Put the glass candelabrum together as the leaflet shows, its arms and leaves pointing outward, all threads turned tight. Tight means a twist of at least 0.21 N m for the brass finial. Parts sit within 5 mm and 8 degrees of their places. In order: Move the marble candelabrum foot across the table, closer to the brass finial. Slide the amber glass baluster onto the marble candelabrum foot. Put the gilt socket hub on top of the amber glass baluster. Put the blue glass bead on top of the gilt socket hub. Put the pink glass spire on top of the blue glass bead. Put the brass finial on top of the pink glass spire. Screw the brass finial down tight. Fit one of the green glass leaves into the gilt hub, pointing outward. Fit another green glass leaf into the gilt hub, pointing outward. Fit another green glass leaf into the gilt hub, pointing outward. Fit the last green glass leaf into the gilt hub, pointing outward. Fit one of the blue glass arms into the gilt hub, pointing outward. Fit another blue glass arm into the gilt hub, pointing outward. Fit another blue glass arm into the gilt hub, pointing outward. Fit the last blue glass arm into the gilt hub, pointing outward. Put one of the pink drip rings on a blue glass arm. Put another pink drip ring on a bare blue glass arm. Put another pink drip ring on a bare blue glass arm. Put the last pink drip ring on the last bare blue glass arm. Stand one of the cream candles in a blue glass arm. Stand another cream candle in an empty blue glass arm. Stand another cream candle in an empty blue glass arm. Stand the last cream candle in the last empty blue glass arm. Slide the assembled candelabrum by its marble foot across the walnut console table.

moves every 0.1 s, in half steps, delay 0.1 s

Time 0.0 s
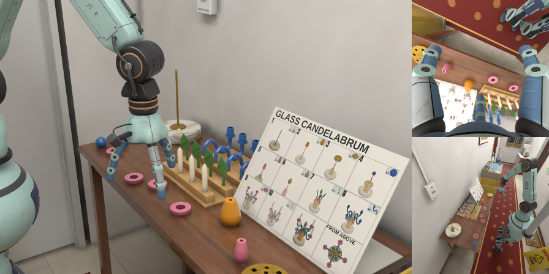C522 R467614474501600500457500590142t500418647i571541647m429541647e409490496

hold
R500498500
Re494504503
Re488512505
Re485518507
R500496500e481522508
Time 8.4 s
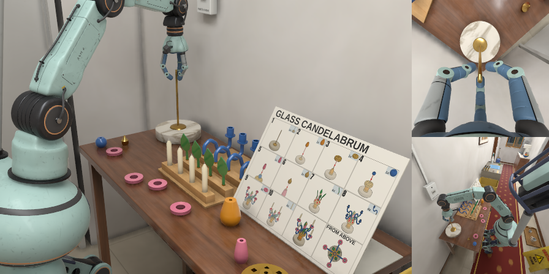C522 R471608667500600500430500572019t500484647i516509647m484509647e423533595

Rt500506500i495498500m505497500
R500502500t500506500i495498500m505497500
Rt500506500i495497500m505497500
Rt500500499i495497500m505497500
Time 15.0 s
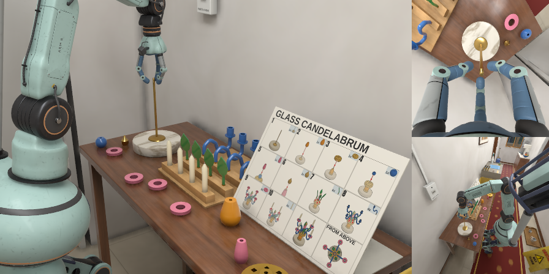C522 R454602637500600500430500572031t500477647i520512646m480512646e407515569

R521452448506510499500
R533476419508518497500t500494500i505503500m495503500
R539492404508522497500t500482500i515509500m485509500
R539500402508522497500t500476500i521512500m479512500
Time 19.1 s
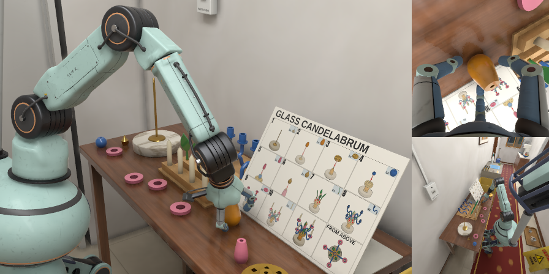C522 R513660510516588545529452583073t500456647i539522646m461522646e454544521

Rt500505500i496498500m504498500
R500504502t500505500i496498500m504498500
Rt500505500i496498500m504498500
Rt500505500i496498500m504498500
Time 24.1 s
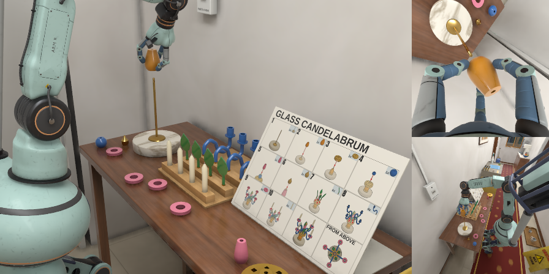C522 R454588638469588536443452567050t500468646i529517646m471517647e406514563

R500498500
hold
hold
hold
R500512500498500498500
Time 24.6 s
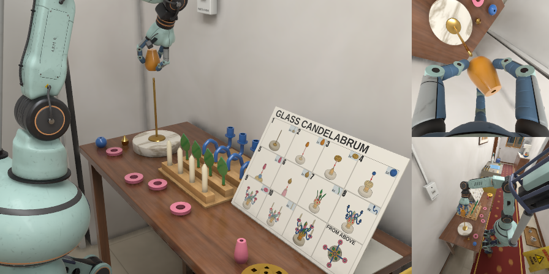C522 R454588638469588537443452566050t500468646i529517646m471517647e406514563

R500524500498500496500
R502524500
R502518498
R500512498
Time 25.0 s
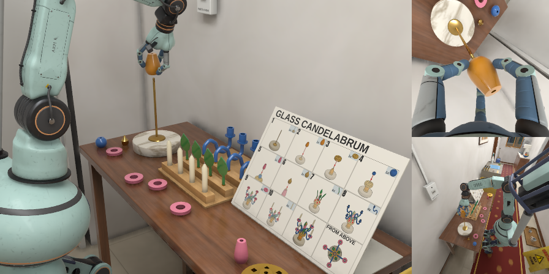C522 R454593638470589536442453567050t500468646i529517646m471517647e407514564

R498508500
R500506500
R500506500
R500506500
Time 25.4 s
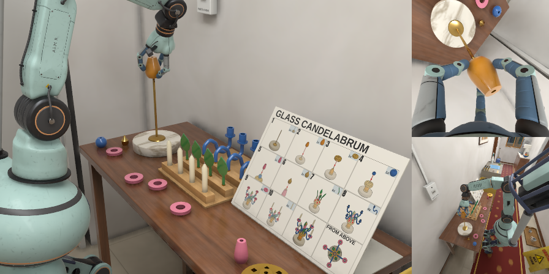C522 R454595638470588536442453567050t500468646i529517646m471517647e407514564

R500506500i491498498m509496497
R500506500
hold
hold
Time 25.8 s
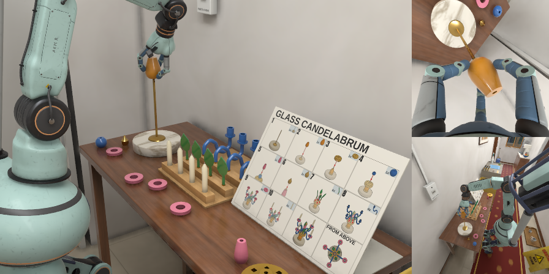C522 R454595638470588536442453567050t500470646i529519646m471519647e407514564

R500492500
R500482500
R500474500
R500472500
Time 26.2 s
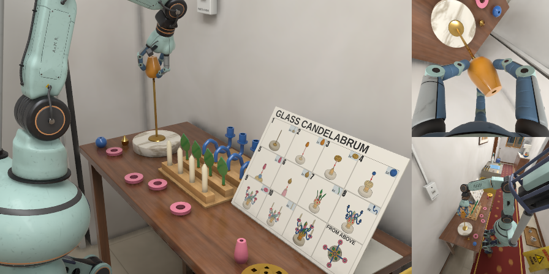C522 R454593638470589536442454567050t500469646i529518646m471518646e407514564

R500474500
R500478500m511496497
R500486500
R500494500
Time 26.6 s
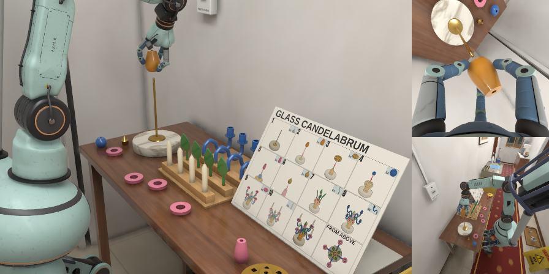C522 R454588638470589536442454567050t500469646i529518646m471518646e406514563

hold
R500498500
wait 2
R502514496500500502500
R501528494
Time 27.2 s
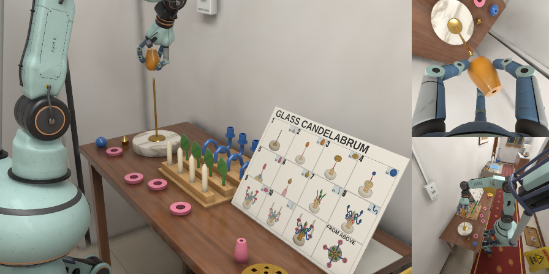C522 R454588638470589536442453567050t500469646i529518646m471518646e406514563

R502528496502500502500
R500518498
R500512498
R500508498
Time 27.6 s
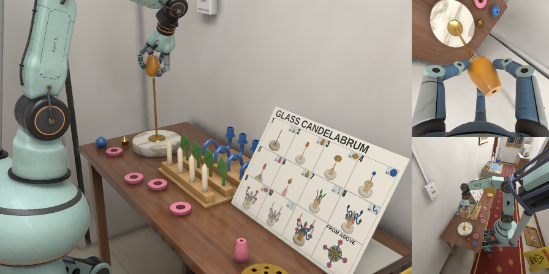C522 R454594637469588537443452566050t500469646i529518646m471518646e407514564

R500506500
R500506500
R500506500
R500506498
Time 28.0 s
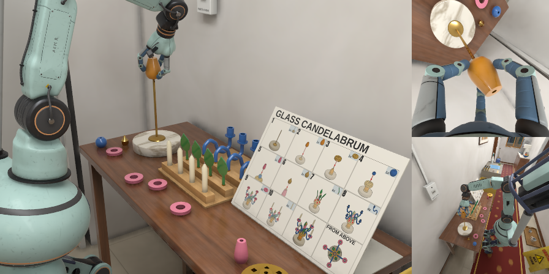C522 R454596637469588537443452566050t500469646i529518646m471518646e408514564

hold
R500500500
hold
hold
hold
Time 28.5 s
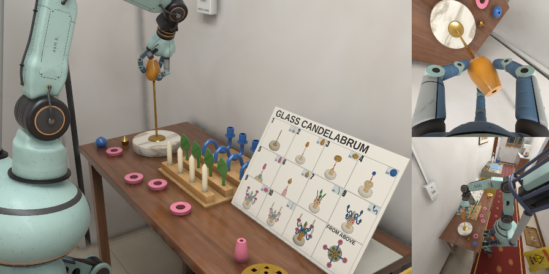C522 R454597637469588537443452566050t500469646i529518646m471518646e408514564

R500524500
R500550500
R500562500
R500568498t500504499i490497497
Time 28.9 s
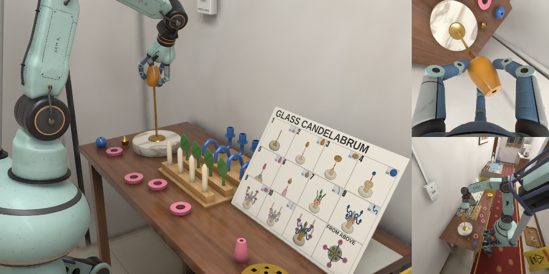C522 R454605637469588537443452566050t500469646i529518646m471518646e410515566

R500570498
R500570500
R500570500500500500500
R500570498
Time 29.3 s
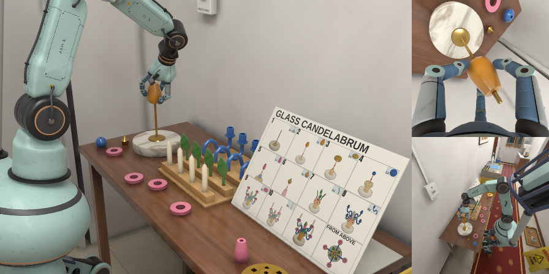C522 R454621637469588536443452566050t500469646i529518646m471518646e416518571

R500568498
R500570500
R500570500
R500568498
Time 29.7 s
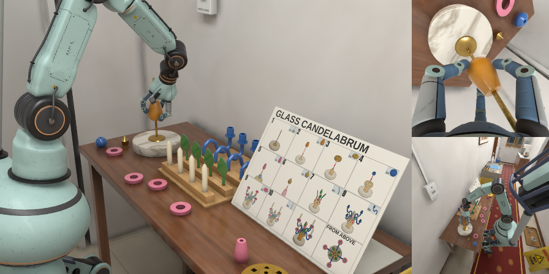C522 R455637637469588536443452566050t500469646i529518646m471518646e423523576

R498558498
R498548500
R500536500
R500524498m510497497
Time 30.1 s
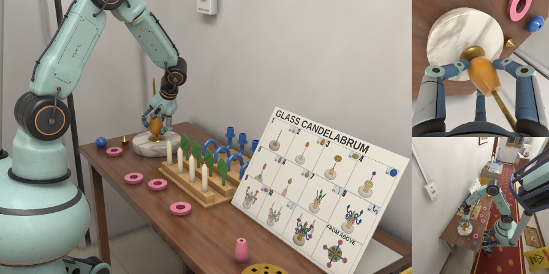C522 R455648637469588536443452566050t500469646i529518646m471518646e428527580

R500512498
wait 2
Rt500503499i493498499m508498498
Rt500501500i498499500m503499500
Rt500499500i501501500m499501500
Rt500497500i503502500m497502500
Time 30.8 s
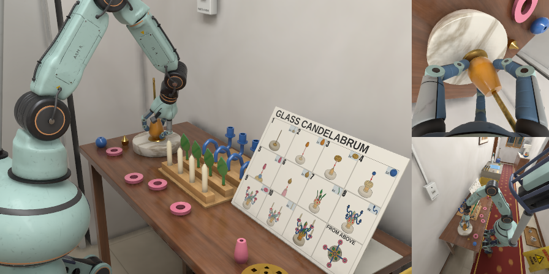C522 R455650637469588536443452566051t500468646i529518647m470518647e429528581

Rt500495500i504503500m496503500
Rt500487500i511506500m489506500
Ri508504500m492504500
Ri506502500
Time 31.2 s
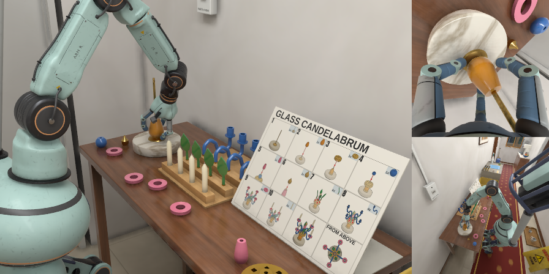C522 R455650637469588536443452566072t500457646i538523647m462523647e429528581

Rm498500500
hold
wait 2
R507478491
R516454482
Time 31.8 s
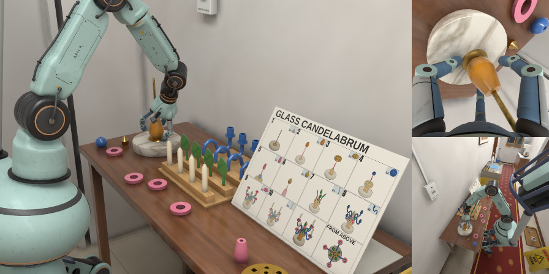C522 R455648636469588536443452566076t500455646i539523647m460523647e428527580

R522440474
R523434470t500506500i495497500m505497500
R527434461496504502500t500512500i490494500m510494500
R530440451492508503500t500512500i490494500m511494500
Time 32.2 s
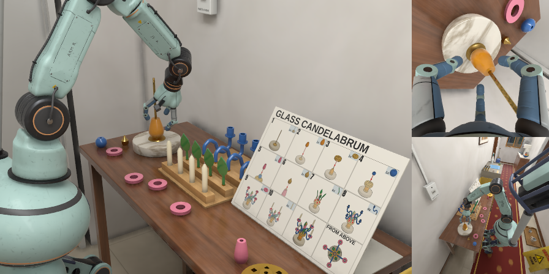C522 R460634629469588536444452568066t500460646i536521647m464521647e423522573

R532452433488516505500t500512500i490494500m511494500
R534464414485524507500t500502500i497498499m503498499
R535472404481530508500t500505499i493496498m507496498
R535474404481530508500t500501500i499499500m502499500
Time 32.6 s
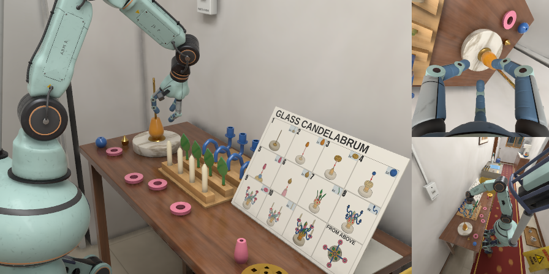C522 R468625612471590532458458581047t500469646i527516646m473516646e420519566

R535476404481530508500t500505499i495497499m506497499
R535480404480530506500t500502501i499499501m501499501
R537486402478532506500t500502500i497499500m503498500
R537490400478532506500t500499501i501501501m499500501
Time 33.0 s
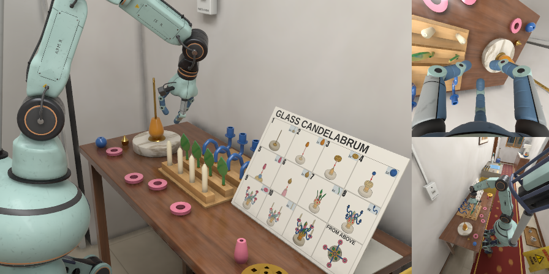C522 R475621593473593527477467592039t500473646i524514646m476514646e419517563

R537498400480532506500i500500501
R537504400480532504500t500499500
R537512402480532504500
R537516402482532502500
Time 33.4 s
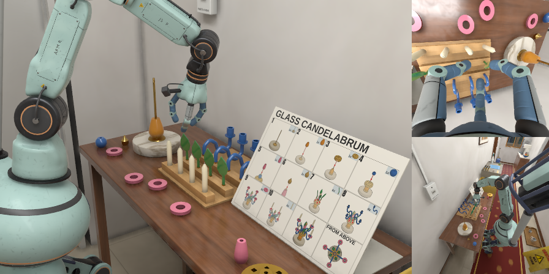C522 R484621568476595519505481598040t500472647i524514647m476514647e424519558

R537520404482532502500
R535522402480532502500
R537524402480532502500
R537524402482532500500
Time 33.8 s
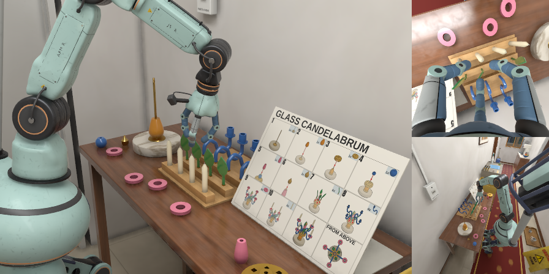C522 R492625547478597513529494595040t500472646i524514647m476514647e432522553

R537524402482534498500
R537524402484534497500
R537524402484532497500
R537524402482532498500
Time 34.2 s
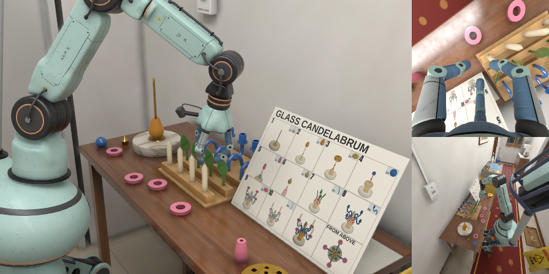C522 R499629528481598508550503587040t500472646i524514647m476514647e438525548

R537524402482534498500
R537522402484532497500
R537524400484532496500
R537524402484534496500
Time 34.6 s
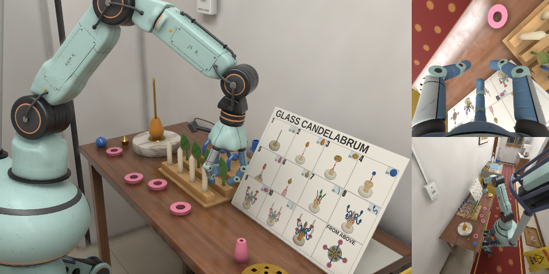C522 R509635504484599499572512569040t500472646i524514647m476514647e448534537

R537524404485534493500
R537524402485534493500
R537524402485532493500
R539524400485532493500
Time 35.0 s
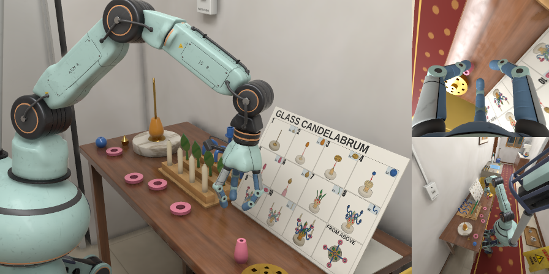C522 R516639485486599494586515550040t500472646i524514647m476514647e454540529

R539524402485534491500
R537524404485534491500
R535524404485532491500
R536522408485530491500
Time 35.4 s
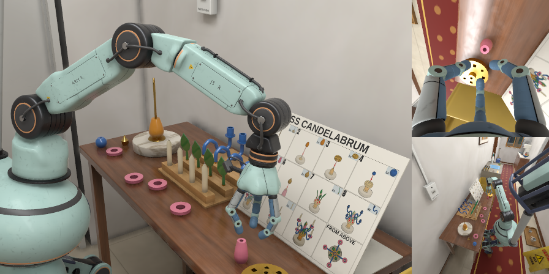C522 R525644461489599487597514522040t500472646i524514647m476514647e462557514

R529518427489524491500
R521514450491518493500
R511510471
R507504487498504498500
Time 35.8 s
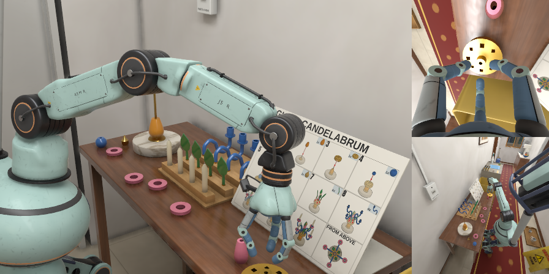C522 R529647449491598483599511508040t500472646i524514647m476514647e464567507

R504500496
hold
hold
hold
R498516498
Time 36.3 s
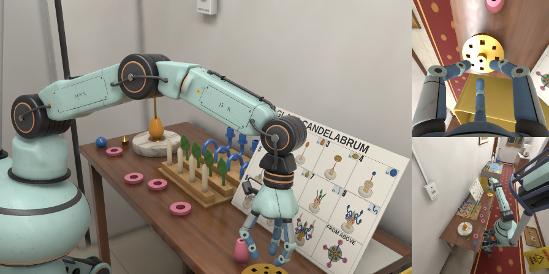C522 R530647449491598482599510507040t500472646i524514647m476514647e464568507

R495532494
R495542494
R498542498t500505500i495497500m505497500
R500534500
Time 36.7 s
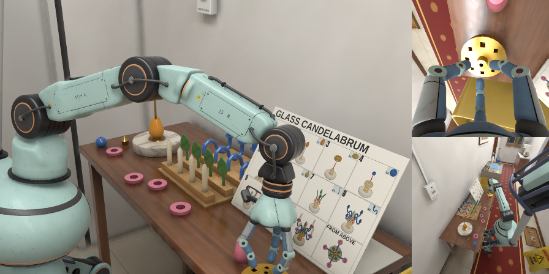C522 R529654448491598482599510507040t500472646i524514647m476514647e465571506

R500522500i495497500m505497500
R500510500t500505500i495497499m505497499
R500504500t500505500i495497499m505497499
Ri495497500m505498500
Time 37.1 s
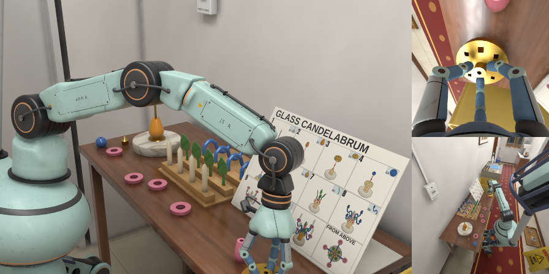C522 R529658448491598482599510507026t500478646i518510647m482510647e466572506

Rt500500501i496498500m500501500
Rt500503499i497499499m503498499
Rt500508496i492495495m509494495
Rt500510495i490494494m512492494
Rm511493494
